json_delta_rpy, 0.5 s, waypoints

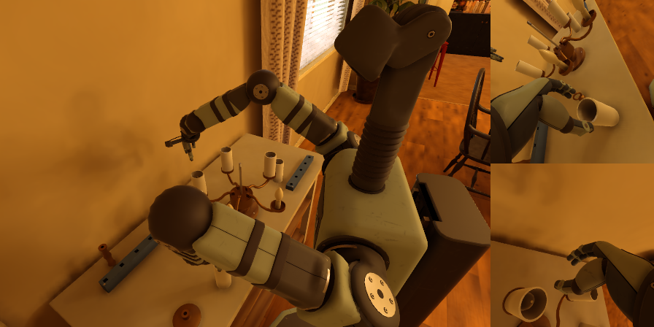R 627 -296 1072, -1 -1 -100, 62 -79 0, 42, tips 13 12 105, 20 67 106, 5 67 106, -8 34 55. L 395 14 925, -1 1 -100, -25 97 1, 63, tips 13 -2 105, 20 -77 106, 5 -77 106, -8 -34 55. Base. Camera 177 440 1642, 23 -77 -60, -96 -27 -2

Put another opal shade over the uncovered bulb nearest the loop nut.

{"right": {"position": {"x": -70.2, "y": -82.3, "z": 10.0}, "rotation": {"roll": 0.9, "pitch": -0.5, "yaw": 25.0}, "thumb": {"thumb_x": -0.6, "thumb_y": -0.6, "thumb_z": 0.0}, "index": {"index_x": 0.0, "index_y": -0.4, "index_z": 0.0}, "ring": {"ring_x": 0.1, "ring_y": 0.3, "ring_z": -1.0}}, "left": {"position": {"x": -1.3, "y": -0.8, "z": 0.9}, "rotation": {"roll": 0.0, "pitch": 0.0, "yaw": 0.7}, "thumb": {"thumb_x": 0.0, "thumb_y": 0.2, "thumb_z": 0.0}, "index": {"index_x": 0.0, "index_y": -0.2, "index_z": 0.0}, "middle": {"middle_x": 0.0, "middle_y": -0.2, "middle_z": 0.0}, "ring": {"ring_x": 0.0, "ring_y": 0.0, "ring_z": 0.1}}, "base": {"forward": 0.1, "left": 0.1, "turn_left": 0.0}}
